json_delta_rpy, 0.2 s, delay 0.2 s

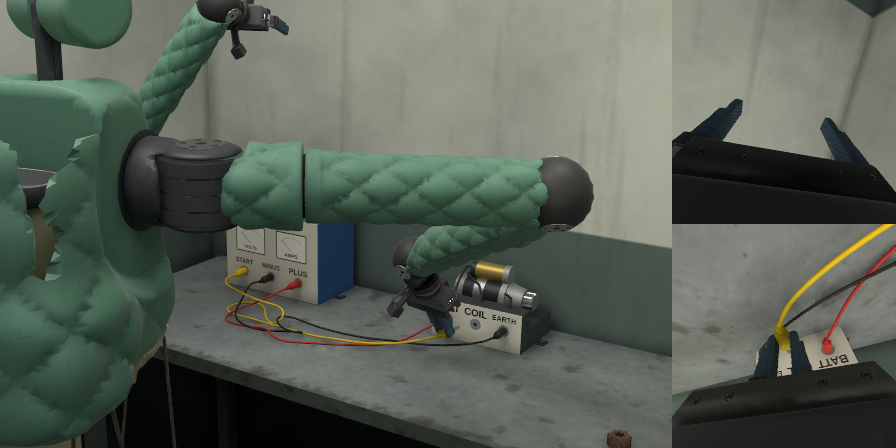R 703 -493 72, 44 -23 -87, 46 89 0, 17. L 847 -19 674, 95 -2 -32, 2 100 0, 110. Base. Camera -1237 -912 867, 91 31 -28, 32 -95 0

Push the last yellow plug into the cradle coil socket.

{"right": {"position": {"x": 14.2, "y": -6.4, "z": -6.0}, "rotation": {"roll": -0.2, "pitch": 0.0, "yaw": 2.8}, "grip": 0.00}, "left": {"position": {"x": 0.4, "y": 0.0, "z": -0.2}}}
